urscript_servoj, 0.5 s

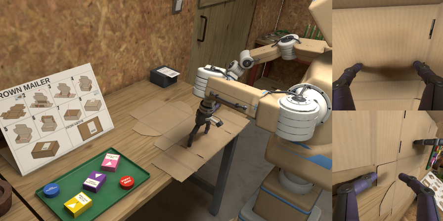R joints 80 32 -115 59 -26 42 44, 488 -181 834, 3 71 -71, -5 71 71, 44, tips 0 -30 145, 0 31 147. L joints 84 -7 -106 65 -72 -5 74, 411 40 817, 9 0 -100, -1 100 0, 109, tips 0 62 146, 0 -63 146. Torso joints 509. Base. Camera -100 960 1603, 51 -67 -54, -76 -64 8
servoj([1.3990, 0.5577, -2.0111, 1.0379, -0.4601, 0.7301, 0.7633]) # right
rq_move(166) # right
set_thumb([0.000, -0.030, 0.145]) # right
set_index([0.000, 0.031, 0.147]) # right
servoj([1.4727, -0.1285, -1.8587, 1.1405, -1.2525, -0.0813, 1.2992]) # left
rq_move(34) # left
set_thumb([0.000, 0.062, 0.146]) # left
set_index([0.000, -0.063, 0.146]) # left
set_torso([0.509])
set_base([0.000, 0.000, 0.0000])

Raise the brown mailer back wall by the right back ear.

servoj([1.3954, 0.5473, -2.0032, 1.0434, -0.4620, 0.7129, 0.7716]) # right
rq_move(161) # right
set_thumb([0.000, -0.032, 0.146]) # right
servoj([1.4572, -0.1360, -1.8745, 1.1223, -1.2416, -0.0859, 1.2886]) # left
rq_move(39) # left
set_index([0.000, -0.061, 0.147]) # left
set_base([0.000, 0.000, 0.0001])
